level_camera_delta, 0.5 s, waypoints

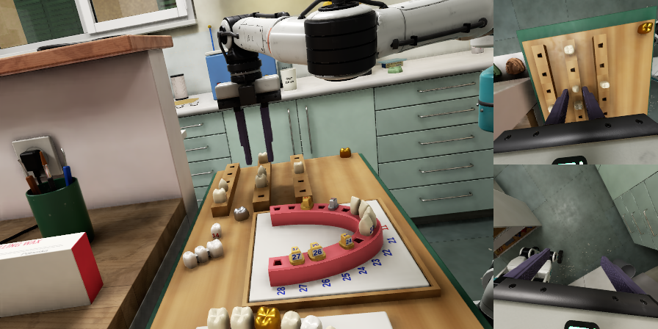R 609 61 1293, 0 100 0, 73 0 69, 128. L -12 237 766, 0 100 0, 100 0 -8, 35. Base. Camera 322, -5 31 95, 99 16 0

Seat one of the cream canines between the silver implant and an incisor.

L500529500500502500500 B500500500
